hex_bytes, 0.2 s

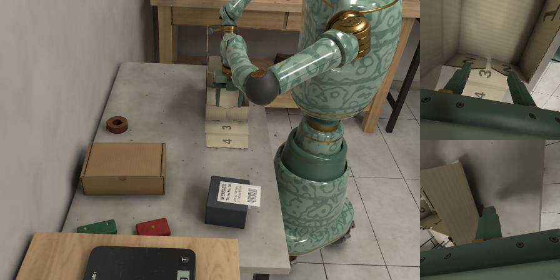R 116 864 1576, 0 86 -51, 0 51 86, 0. L 103 831 1239, -1 100 0, 100 1 0, 66. Base. Camera 911, 3 63 78, 100 -5 0

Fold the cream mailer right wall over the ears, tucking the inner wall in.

8037F392B7938047FFFFF80080080080080080063F800800800
